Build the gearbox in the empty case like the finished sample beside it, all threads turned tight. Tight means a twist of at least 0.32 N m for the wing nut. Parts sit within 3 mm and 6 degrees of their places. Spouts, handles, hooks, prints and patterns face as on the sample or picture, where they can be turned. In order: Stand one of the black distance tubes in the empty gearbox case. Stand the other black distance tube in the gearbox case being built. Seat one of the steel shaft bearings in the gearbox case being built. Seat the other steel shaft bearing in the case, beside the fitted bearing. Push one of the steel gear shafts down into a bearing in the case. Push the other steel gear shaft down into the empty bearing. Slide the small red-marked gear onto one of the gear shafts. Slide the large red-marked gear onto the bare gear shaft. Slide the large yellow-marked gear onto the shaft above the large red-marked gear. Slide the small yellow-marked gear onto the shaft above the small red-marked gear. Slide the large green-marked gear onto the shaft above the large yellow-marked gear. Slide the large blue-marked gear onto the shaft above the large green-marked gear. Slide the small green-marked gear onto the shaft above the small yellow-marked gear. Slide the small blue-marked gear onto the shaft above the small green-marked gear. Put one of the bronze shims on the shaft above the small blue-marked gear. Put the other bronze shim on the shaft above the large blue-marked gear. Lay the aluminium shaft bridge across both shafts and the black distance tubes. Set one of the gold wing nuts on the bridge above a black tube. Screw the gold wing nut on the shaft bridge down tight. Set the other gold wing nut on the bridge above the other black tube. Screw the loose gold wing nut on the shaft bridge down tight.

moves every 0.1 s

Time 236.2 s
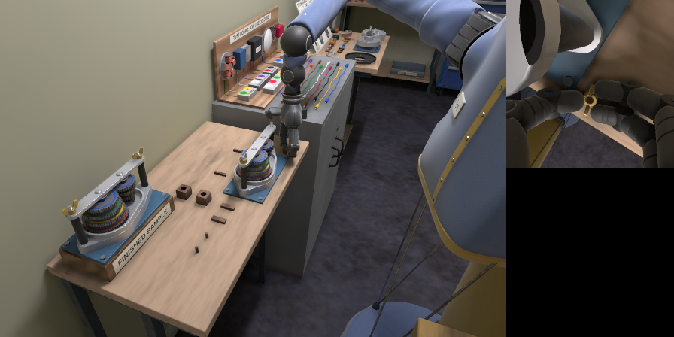C535 R532661501501598483492517598007t500483659i515513661m485511661e590538597

Rt500500499i500499499m500499499
Rt500503498i500499498m500499498
Rt500504498
Rt500504498i500498499m500498499
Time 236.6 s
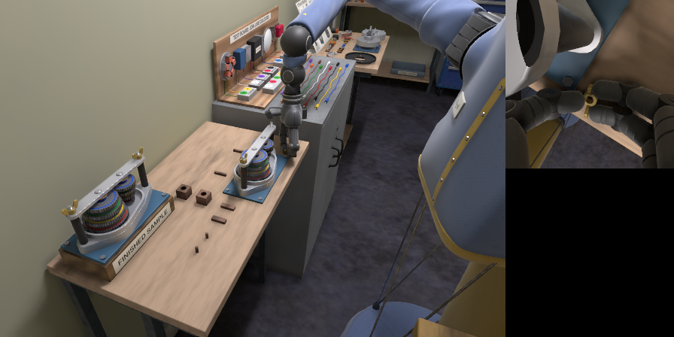C535 R532661501501598483492517598005t500483658i515512659m485510660e590538597

hold
Rt500503499m500497499
R501497499
R501495499
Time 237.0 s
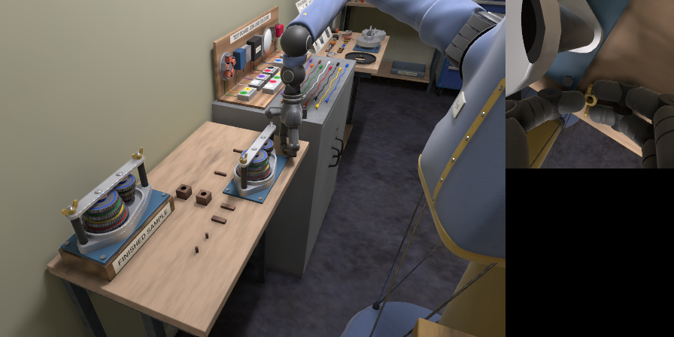C535 R532660501501598483492517598005t500484658i515512660m485510660e590537597

R500491499
R500487498
R501481498
R501475499
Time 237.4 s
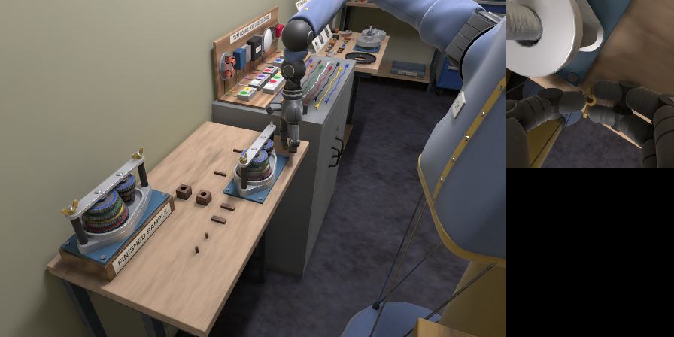C535 R532655501501598483492517598005t500484658i515512660m485510660e591535597

R500464499e512485501
R498454499e513479500
R493448497499499500500e512476498
R485448496499497499500t500503499m500496498
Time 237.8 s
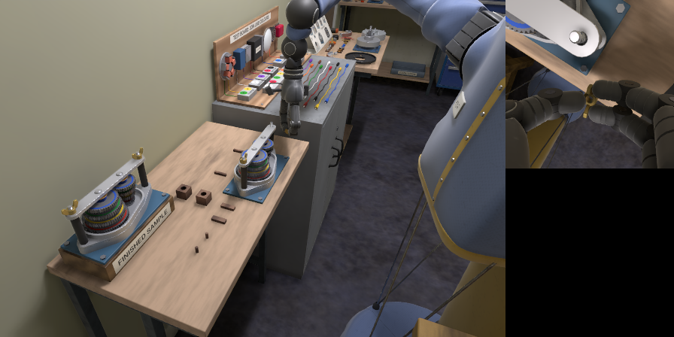C535 R531638501500598482492518598005t500484658i515512660m485510660e596527596

R476455495498495499500
R469464493497494500500
R470479493497494500500
R476493494498495500500t500504498i500497499m500496498
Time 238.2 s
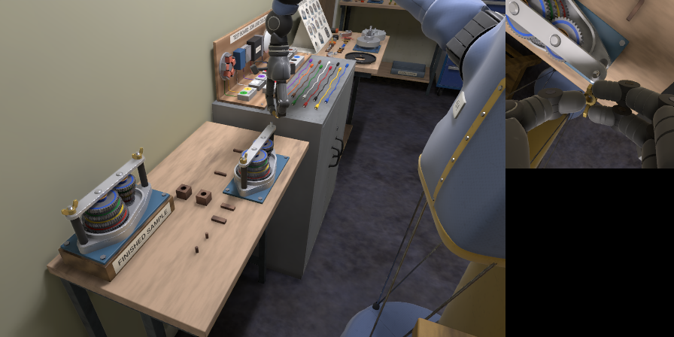C535 R519623499502598478484522596004t500484659i515512660m485509660e592520593

R486504496499497500500t500505498
R495507498t500504498e496503499
R500505499e501502501
hold
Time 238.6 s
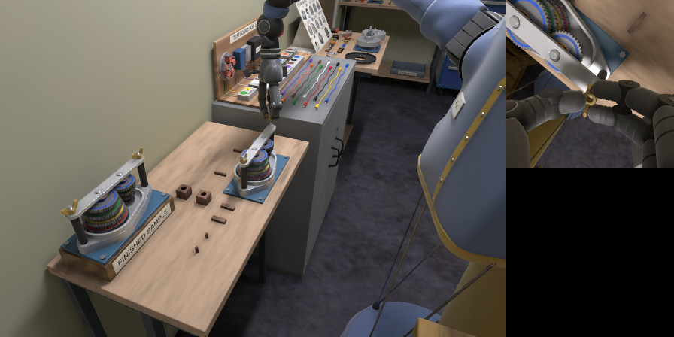C535 R515625498503597478481523596004t500484659i515512660m485509660e589520591

hold
hold
R501500499
R502501499499500499500
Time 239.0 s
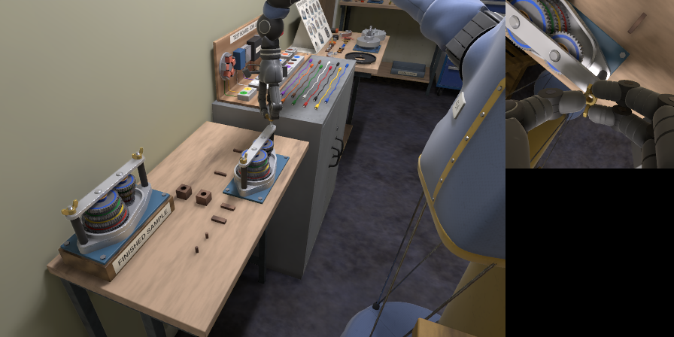C535 R515625498503597478481523596004t500484659i515512660m485509660e588520591

R502503498
R501505498499500499500
R501507499
R501508499
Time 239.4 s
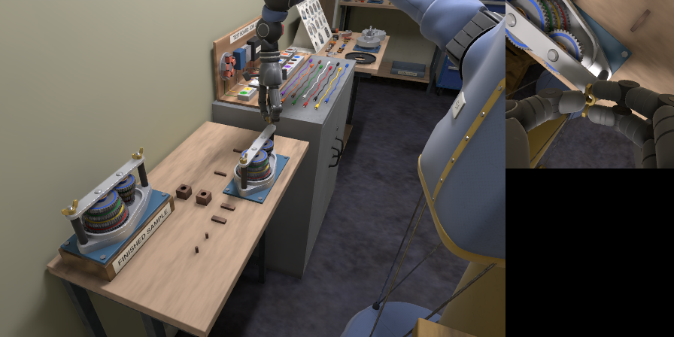C535 R516628498504597476482524595004t500484659i515511660m485509660e588522591

R501508499t500505497
R501505498t500504497
Ri500498499
R501502498i500497499
Rt500505498
hold
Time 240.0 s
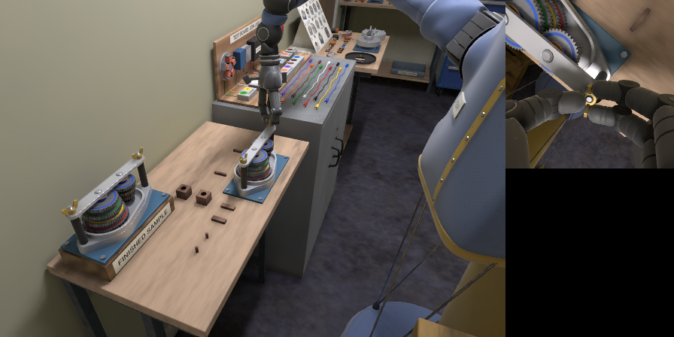C535 R516630498504597476482524595004t500484658i515511660m485509659e588523592

Rt500504498
Rt500501500i500499500m500499500
Rt500499500i500501500m500501500
Rt500498500i500502500m500502500
Rt500496500i500504500m500504500
Rt500495501i500505500m500505500
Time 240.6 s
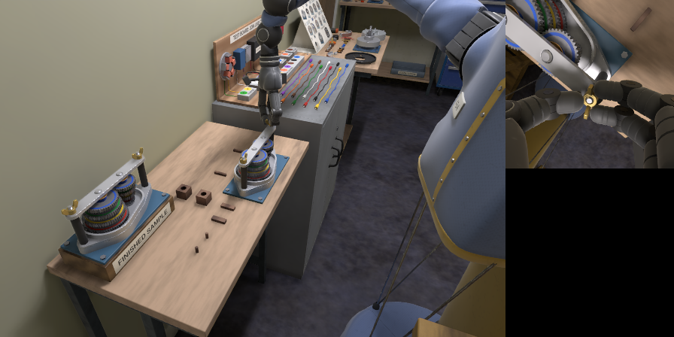C535 R516631498504597476482524595010t500481658i515514660m485512659e587523592

R501499498t500487500i500513500m500514500
Rt500482502i500519500m500521501
Rt500483508i500522509m500523509
Rt500489508i500514508
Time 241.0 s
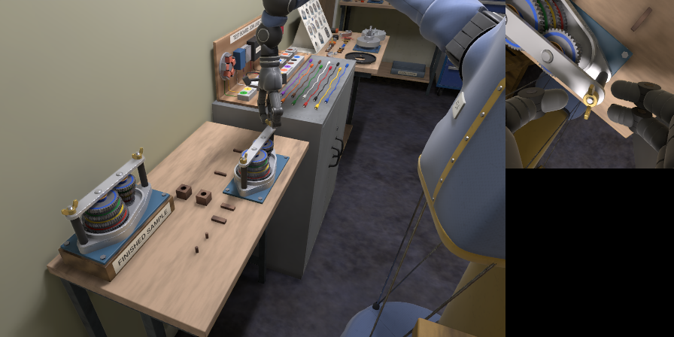C535 R516631498504597476482524595051t500462664i515536665m485535665e587523592

Ri500508506m500509506
Ri500503502m500503502
hold
hold
hold
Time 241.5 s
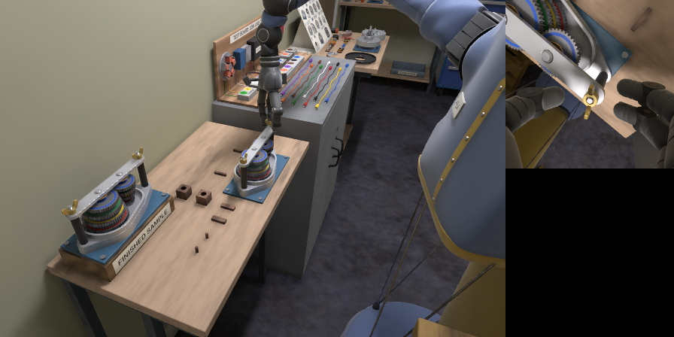C535 R516631498504597476482524595059t500459667i515540669m485540669e587523592

Rt500499500
R501498500501500500500
R500494503507500501500
R499490506513500503500
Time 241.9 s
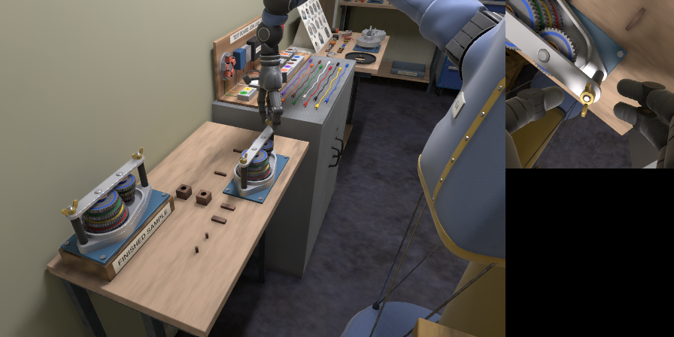C535 R515630499503598482482518597059t500458667i515540669m485540669e586521591

R499488507516500503500
R498489509516500503500e482475481
R490493508511501502500e485483486
R484497508e491495494
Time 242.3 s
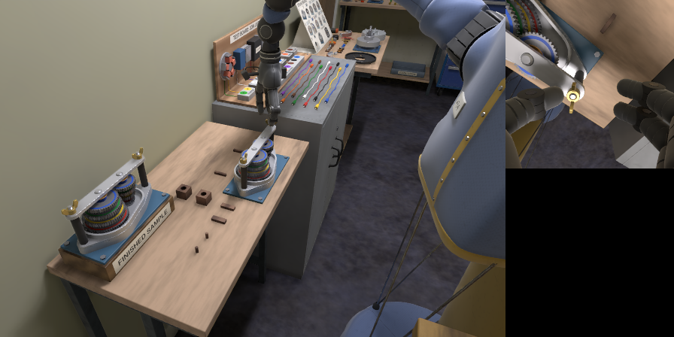C535 R512626504500600500482500598059t500458667i515540669m485540669e579512583

R485499514e500503501
R492499519e509504507
R502499520t500501500
R512499518t500503500
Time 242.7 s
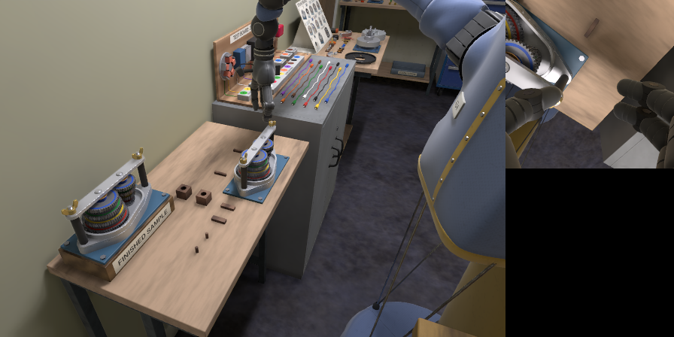C535 R510626511500600500482500598063t500455668i515540669m485540669e581513585

R520499511
R524499501t500505499
R522500490500500500500t500504499
R516500481t500501500
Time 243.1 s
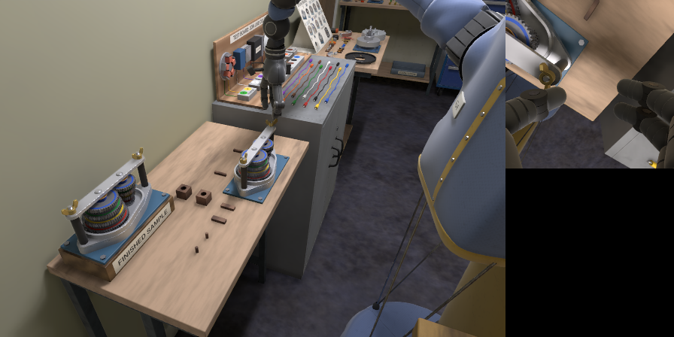C535 R518627511499600499483500599056t500462666i515540669m485540669e587515589

R505500476t500498501
R494500476t500496501e481494488
R485500483t500494502
R480499492500501500500t500493502
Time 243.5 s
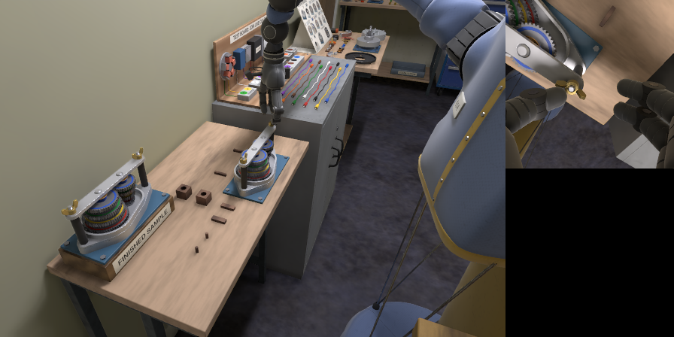C535 R516627504500600500482500598056t500462666i515540669m485540669e581512584

R480499503t500493502
R483499512
R492499519
R502499521
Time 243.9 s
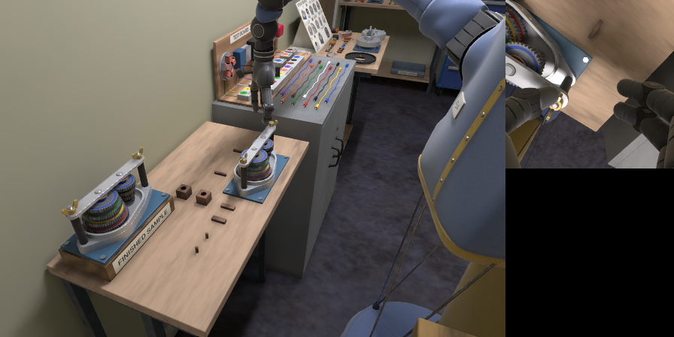C535 R509627509500600499483501599066t500452669i515540669m485540669e580513584

R513498518t500504499e520504512
R520499511501501500500t500506498
R526499500t500507498
R524499490
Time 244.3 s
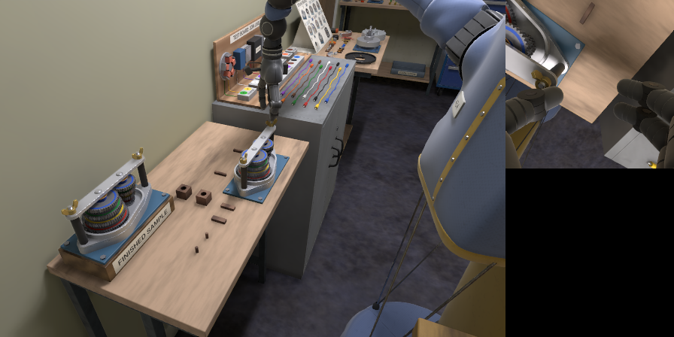C535 R516627513499600500485500599058t500460667i515540669m485540669e587514588

R515500481t500503500
R505500476t500499501
R493500477e482495489
R485500482500500500500t500494502e481495487
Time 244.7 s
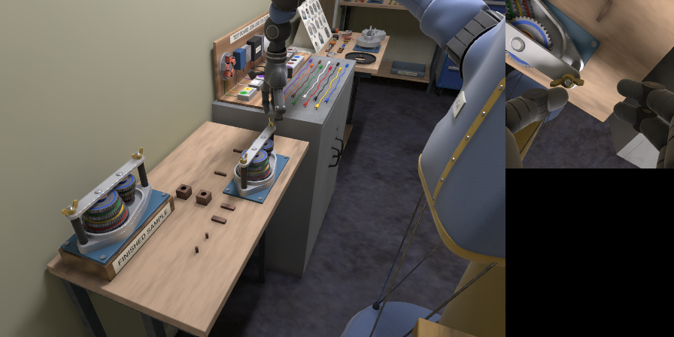C535 R518627506500600500484500599054t500464666i515540669m485540669e582513586

R480500492t500493502
R479499503t500493502
R484499513500501500500t500496501
R492499520
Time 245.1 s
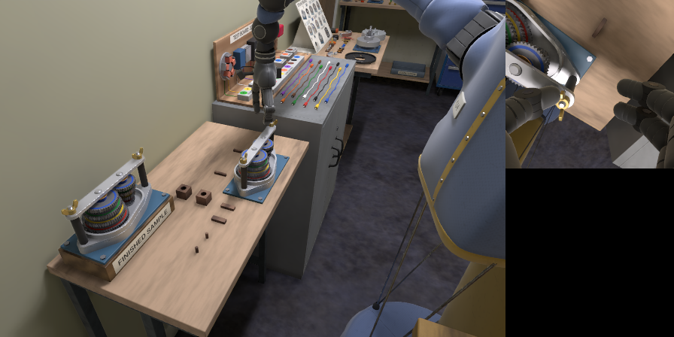C535 R509627507500600500485501599064t500454669i515540669m485540669e579512583

R503499521t500502499
R513499518t500505498
R520499510t500507498e520503511
R526499500t500507498
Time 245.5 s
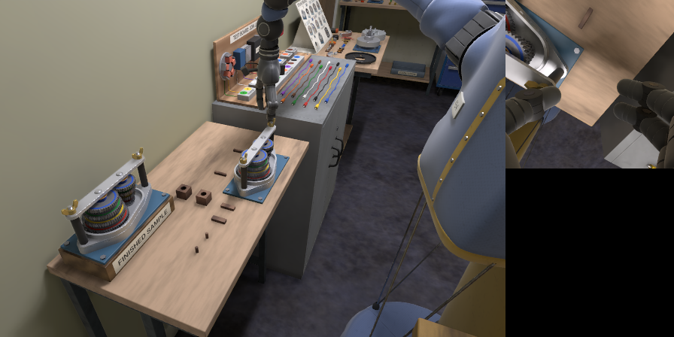C535 R514627513500600499486500599061t500457667i515540669m485540669e586514588

R522499489501500500500t500506499
R515499480
R503499476t500498501
R493500477t500496502
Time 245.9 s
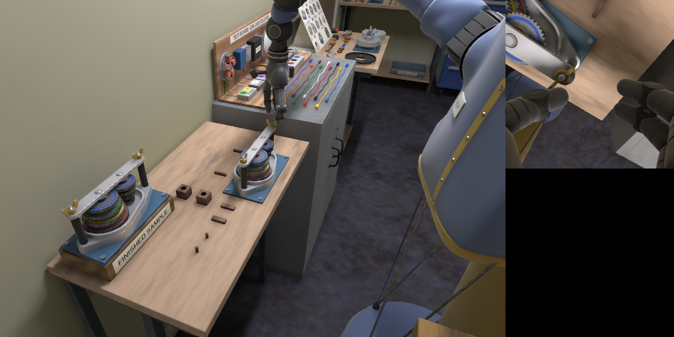C535 R518627506499600500486500599054t500464665i515540669m485540669e584513587

R485500484t500494503
R480500493t500493503
R480499504t500494502e494502498
R483499513500501500500t500497500e502502503
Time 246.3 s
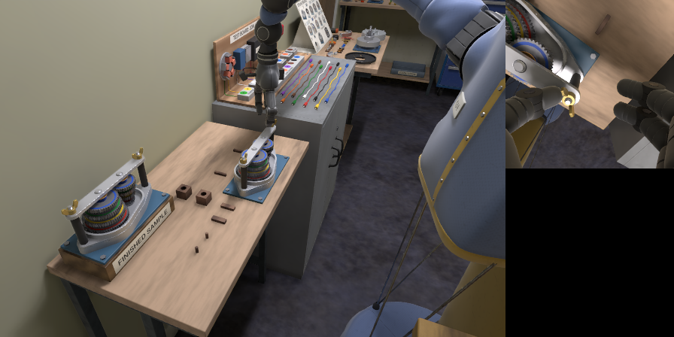C535 R511627505500600500486500599062t500456669i515540669m485540669e578512583

R493499520e511504508
R503499522t500503498e518507513
R513499517t500505498e522507515
R521499510t500507498e521506513
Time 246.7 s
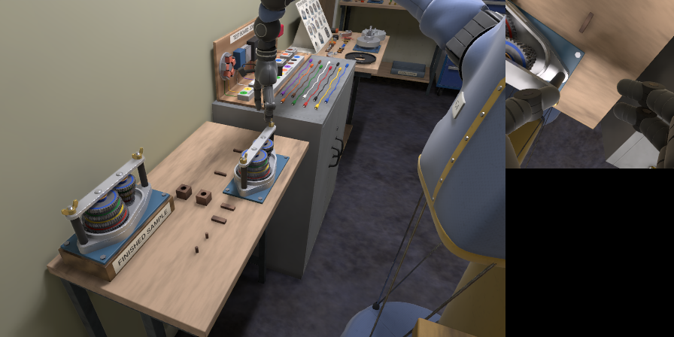C535 R512628513500600500487500599064t500454667i515540669m485540669e584514587

R524499499500500500500t500507499e515504509
R522499489
R514499480501500500500
R505500476
